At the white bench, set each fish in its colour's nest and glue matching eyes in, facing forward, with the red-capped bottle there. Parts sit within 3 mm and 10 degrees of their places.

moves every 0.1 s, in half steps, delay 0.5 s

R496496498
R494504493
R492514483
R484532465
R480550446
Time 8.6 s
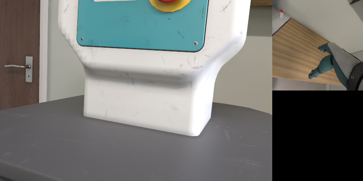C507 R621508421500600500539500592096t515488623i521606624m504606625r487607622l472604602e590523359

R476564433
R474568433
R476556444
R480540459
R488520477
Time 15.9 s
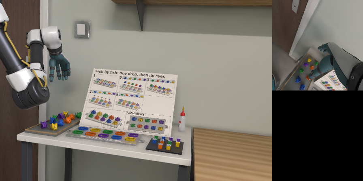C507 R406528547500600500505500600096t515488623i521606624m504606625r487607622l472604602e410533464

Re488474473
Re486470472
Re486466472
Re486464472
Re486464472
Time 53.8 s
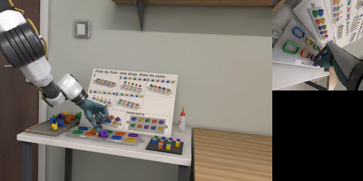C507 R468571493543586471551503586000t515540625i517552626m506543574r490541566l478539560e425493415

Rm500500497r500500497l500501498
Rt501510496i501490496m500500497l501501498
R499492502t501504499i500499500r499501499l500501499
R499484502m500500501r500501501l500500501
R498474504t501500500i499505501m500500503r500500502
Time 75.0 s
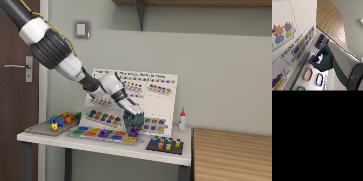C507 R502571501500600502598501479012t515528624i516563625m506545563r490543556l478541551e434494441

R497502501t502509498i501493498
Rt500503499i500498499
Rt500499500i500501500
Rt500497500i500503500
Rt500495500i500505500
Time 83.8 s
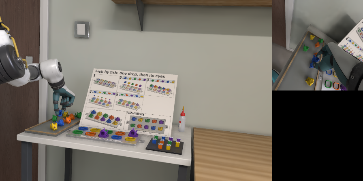C507 R421562523493600497536505593011t515528624i516563625m507545563r490541557l478541552e411506421

R602498450491562490500
R595498449495564487500
R589500449499562487500
R585502447504562486500
R576506448508562486500
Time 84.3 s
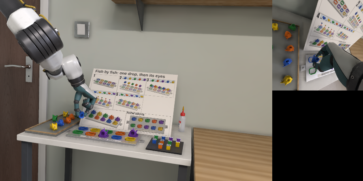C507 R448560512488599488574517566011t515528624i516563625m507545562r490542556l478542551e435487423

R567512450510560487500
R549520460510548491500
R534526471509536493500
R517524485506522496500
R504520495503510497500
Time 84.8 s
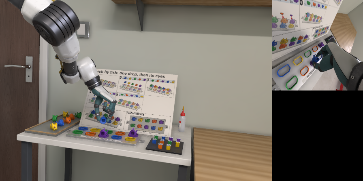C507 R473561499492599491598510517011t515528624i516563625m507545562r490542556l478542551e444475425

R497510501
R497502501
hold
hold
hold
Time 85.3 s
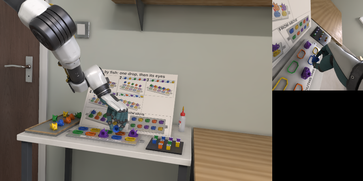C507 R485567490497600502598503479011t515528624i516563625m507545562r490542556l478542551e441480425

R498504504
R498508506
R496512505
R497508503501500498500
R497506501
hold
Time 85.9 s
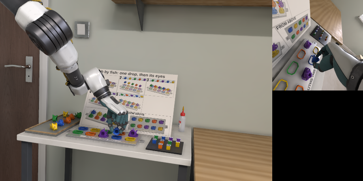C507 R485569490498600502598503478011t515528624i516563625m507545562r490542556l478542551e439483425

R498498499
R497498497
R497500497
R498500499
R497502501
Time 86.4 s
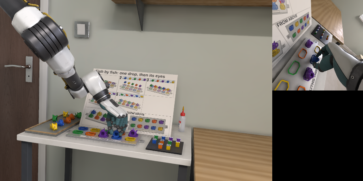C507 R485572490498600503598502478011t515528624i516563625m507545562r490542556l478542551e436487425

R498502504t501509498i501493498r500501500
Rt500503499i500498499r500501500
R497500501t500499500i500501500r500499500
Rt500497500i500503500r500499500
Rt500496500i500505500
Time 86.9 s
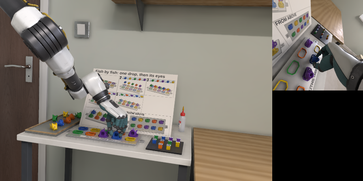C507 R485572490498600503598502478011t515528624i516563625m507545562r490542556l478542551e436487425

hold
Ri500505501
Ri500506501
Ri499507502
hold
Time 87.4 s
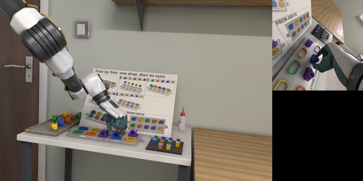C507 R485573490499600503598502478015t515525624i516564625m507545562r490542556l478542551e435488425

Ri499508502
hold
Ri499509501
Ri499510501
R500494500
R499482502i499511502
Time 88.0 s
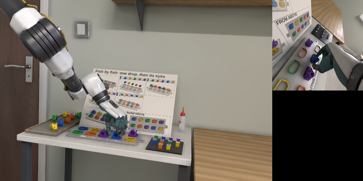C507 R485573490498600503598502478017t515523624i516565625m507545562r490542556l478542551e435488425

R495468507497494501500i500507501m500500501r500500501l500500501
R489454515494484499500i500498500m500499506r500500503l500499501
R479454524487470501500i500495499m500500507r500499504l500498505
R465462535481456503500m500500506r500499507l500499503
R450474546480446507500m499500506
R440482555483440508500r500499504l501499503
R429490559489438511500m500499504r500500502
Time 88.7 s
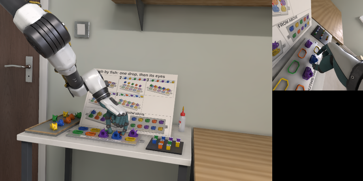C507 R485569490498600502598502481023t515523624i515576626m507545563r490542557l478542552e438485425

R420494561493438512500m500500502r500500502l501499503
R411498562495436513500l500500502
R409498561497438512500
R404498562502436512500l500500501
R404498562504436510500
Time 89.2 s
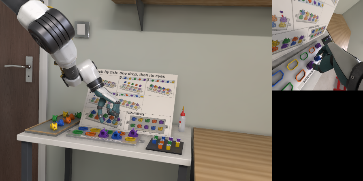C507 R475562499497599487598506518020t515523624i515571625m506544572r490540564l478540556e440481425

R397500563508436508500
R398500561510440507500
R395502558513440505500
R397504554516442504500
R396508551516446503500
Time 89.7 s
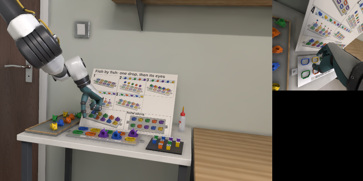C507 R451562515496598481569516570020t515523624i515571625m506543574r490540566l479539559e432493427

R400510547517450501500
R415510538514458502500
R436508527511470500500
R463504515506484501500
hold
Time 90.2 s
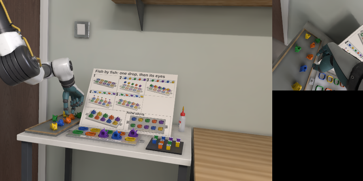C507 R425563530499600490523510597020t515523624i515571625m506544574r490540566l479539559e414507431

hold
hold
hold
R498506499
R500514500500498500500
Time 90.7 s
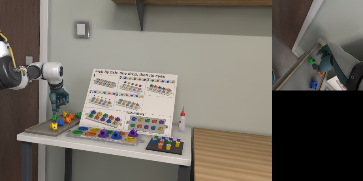C507 R409565538500600500496500600020t515523624i515571625m506544574r490540566l479539559e399515436

R500526500
R500532500
R498528499
R500516500
R499506502
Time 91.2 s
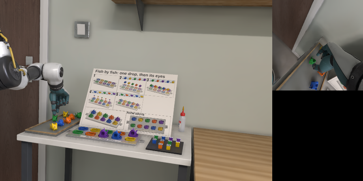C507 R409566538500600500496500600020t515523624i515571625m506544574r490540566l479539559e399515435

hold
R497498501
Rt500504500i500495500
hold
Rt500504500
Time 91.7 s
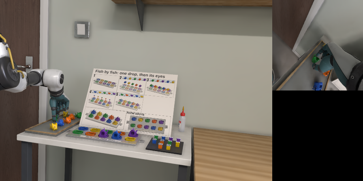C507 R409572538500600500495500600020t515523624i515571625m506544574r490540566l479539559e397515436

Rt500504500i500495500
Rt500504500i500495500
Ri500495500
Ri500497499
Rt500507498i501493498m500500498r500500498l500501499
Rt501511497i502489497m500500497r500500497l501500497
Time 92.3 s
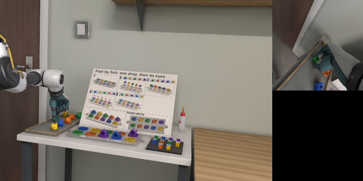C507 R409573538500600500495500600014t515526624i515567625m506544574r490540566l479539559e397515436

Ri502490497m500500497
Rt501512497i502488497m500500497r500500497l501501497
Rm500500497r500500497l501500498
Rm500500497l500500498
Rm500500497r500500497l500500498
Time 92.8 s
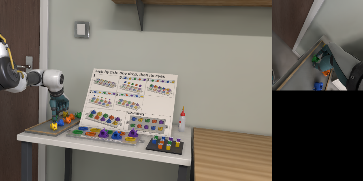C507 R409573538500600500495500600012t515528625i515565625m506544574r490540566l479539559e397515436

hold
Rm500500497r499500497l500501498
R497494501
R497484501
R504468500497504501500m500501498r500501498l500501499
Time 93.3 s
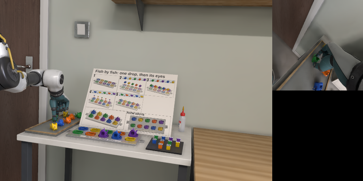C507 R409573538500600500495500600011t515529624i516564626m506544569r491540561l479539555e397515436

R515454495495512502500
R531450489492526503500
R551456482487540505500
R567466476485550505500m500500499r500502499l500501499
R577476472484556502500
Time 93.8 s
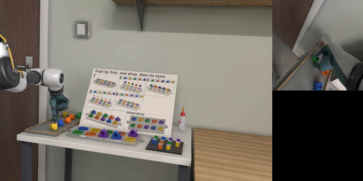C507 R409571538499600500496500600011t515528624i516564626m506544565r490540558l479540552e398515436

R581484467483560499500
R583492463484560496500
R581498463487560495500
R581500463490560493500
R578500464494560493500
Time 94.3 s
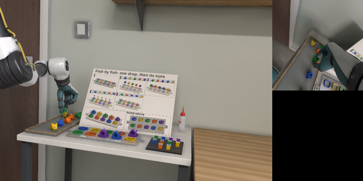C507 R421561533494599491526510596011t515528624i516564626m506545563r490542556l478542551e408511434

R577502463495560491500
R573502461498560490500
R571502461500560489500
R568502462503560488500
R566502463505560487500
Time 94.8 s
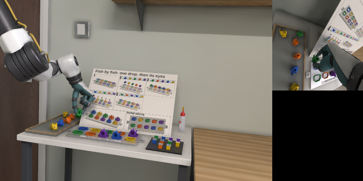C507 R442560524491598484571518568011t515528624i516564626m506545563r490543556l478542551e420504433

R561504465508558486500
R555508467510556487500
R545514471512550488500
R532522477510542491500t502512497
R517524485509528495500
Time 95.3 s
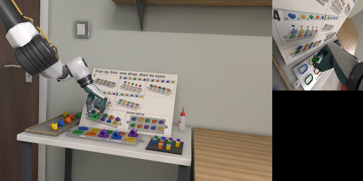C507 R461561514492599490597511522011t515528624i516564626m506545563r490543556l478542551e427499433

R507522494
R500514500501504498500
R497506501
hold
hold
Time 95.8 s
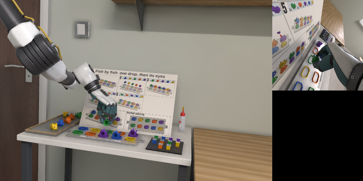C507 R473565507498600500598502483011t515528624i516564626m506545563r490543556l478542551e428498434

R499504502501498498500
R498510504
R498510504
R497508503
R497504501
R498502499
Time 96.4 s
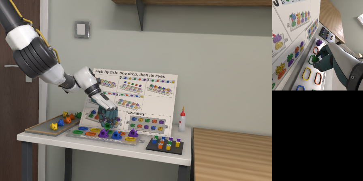C507 R474569506500600502597501476011t516528624i516564626m506545563r490543556l478542551e426501435

R499498497
R497498497
R496500498
R498502499
R498502499
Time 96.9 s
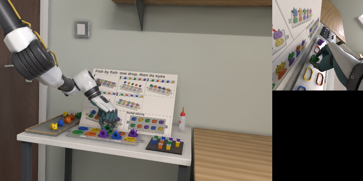C507 R474571506500600502597500477011t516528624i516564626m506545563r490543556l478542551e423503436

R499502502t501509498i500492498
Rt500503499i500497499
Rt500499500i500501500
Rt500497500i501504500
Rt500496500i500506500
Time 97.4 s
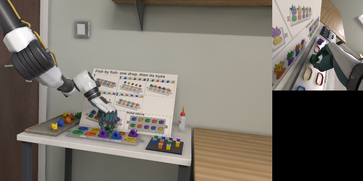C507 R474572506500600503597500477011t516528624i516564626m506545563r490543556l478542551e423503436

Rt500495500i500508500m500499505r500498504l500498503
Ri500509501m500499506r500499504l501497505
Rt500498500i500504500m500500507r500498507l500499503
Ri499500500m500500506l501499505
Rt499501500i499498500m500500505r500500504
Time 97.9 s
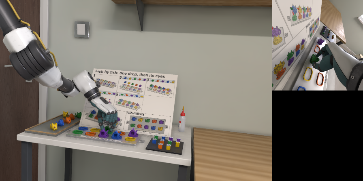C507 R474572506501600503597500477014t516526625i515565625m506545563r490543556l478542551e423503436

Rm500499504r500500502l501499504
Ri500499500m500500502r500500502l500500502
Rr500500502
Rr500500502l500500501
R497492501
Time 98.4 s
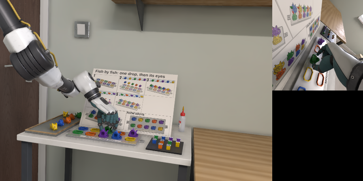C507 R474573506500600503597500477022t516522624i516573626m506544569r490541561l478540555e423503436

R497482501
R494468504498494499500
R487456510496484500500
R475454518490470502500
R462458527485456505500
R448466535483446508500
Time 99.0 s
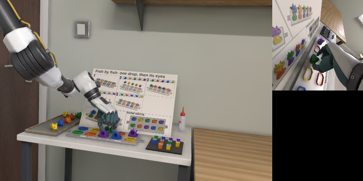C507 R474572506500600502597500477020t515522624i515572625m506544574r490541566l479539560e423503436

R435474540485440509500
R426482542489440511500
R421486543493440512500
R418486545496438514500
R417488547499438513500
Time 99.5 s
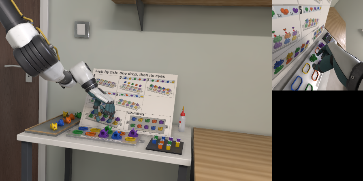C507 R469563510499600495600501501020t515522624i515572625m506544574r490541566l479539560e427499433

R415490551502438512500
R415492553504440510500
R418494561508438508500
R425500570510438507500
R433506580512440503500
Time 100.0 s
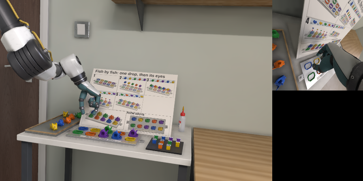C507 R451559519495599486588511547020t515522624i515572625m506544574r490541566l479539560e423503433

R440512590514442502500
R444518591515444500500
R447524588516448498500
R456524573514458497500
R469520552510470498500
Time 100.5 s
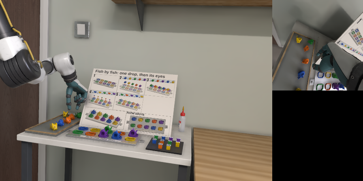C507 R429558535495599488545513589020t515522624i515572625m506544574r490541566l479539560e412510439

R481512529505482498500
hold
hold
hold
hold
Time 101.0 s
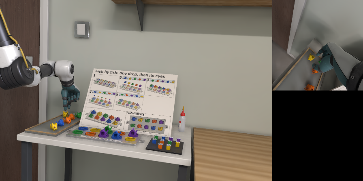C507 R417563556499600498505502600020t515522624i515572625m506544574r490541566l479539560e400515455

hold
hold
R499496497
hold
hold
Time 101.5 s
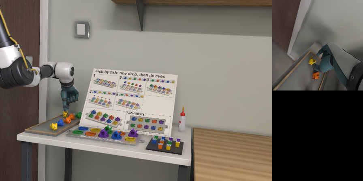C507 R415565560500600500497500600020t515522624i515572625m506544574r490541566l479539560e399516458

hold
R500506500
R500514500
R500526500
R498532499
R498528499
R498516499
hold
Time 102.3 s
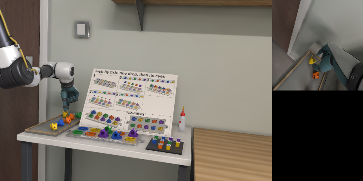C507 R415566559500600500497500600020t515522624i515572625m506544574r490541566l479539560e399516458

hold
hold
R498498499t500505500i500495500
hold
Rt500505500i500494500
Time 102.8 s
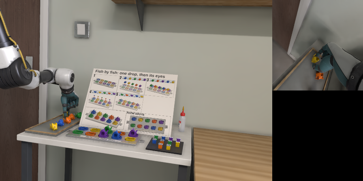C507 R416572559500600500497500600020t515522624i515572625m506544574r490541566l479539560e397516459

Rt500505500i500494500
Rt500505500i500494500
Rt500502499i500497499
Rt501506498i501493498m500500499r500500499l500500499
Rt501510497i502489497m500500497r500500497l501500497
Rt501512497i502489497
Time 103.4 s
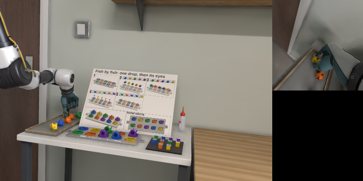C507 R416573559500600500497500600014t515526624i515568626m507544574r490541566l479539560e397516459

Rt501513497i502488497m500500497r500500497
Rm500500497r500500497l501500497
Rm500500497
Rm500500497r500500497
R498496499m500500497r500500497l500500498
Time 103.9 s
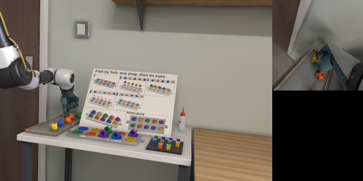C507 R416573559500600500497500600011t515528624i515565625m507544573r490541565l479539559e397516459

R498488499
R499476497500502500500m500500497r499501497l500500498
R504462491497508503500
R509452480494518504500
R516454463491532507500m500501498r500501499l500501499
